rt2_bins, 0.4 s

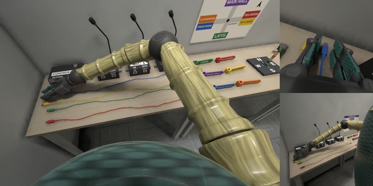R 582 529 30, -23 88 -42, 97 25 0, 30. Base. Camera 125 -1 635, 61 -1 -79, -1 -100 0

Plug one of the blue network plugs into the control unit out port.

0 128 128 128 128 128 128 255 128 128 128
